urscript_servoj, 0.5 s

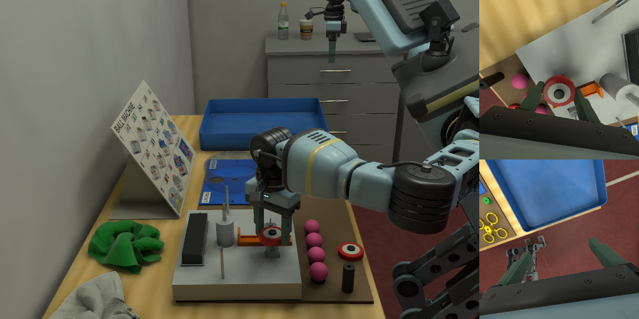R joints 39 119 8 103 122 -98 15, 380 -486 294, 0 0 -100, 0 -100 0, 110. L joints 133 64 -99 103 96 -90 -81, 502 370 108, 0 0 -100, 87 -50 0, 57. Torso joints 347. Base. Camera 408 1302 728, 15 -89 -42, -99 -16 -3
servoj([0.6821, 2.0726, 0.1344, 1.8006, 2.1252, -1.7072, 0.2683]) # right
rq_move(0) # right
servoj([2.3236, 1.1230, -1.7246, 1.8013, 1.6671, -1.5786, -1.4176]) # left
rq_move(122) # left
set_torso([0.347])
set_base([0.000, 0.000, 0.0000])

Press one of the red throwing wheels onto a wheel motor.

servoj([2.3152, 1.1203, -1.7258, 1.7986, 1.6611, -1.5706, -1.4174]) # left
rq_move(145) # left
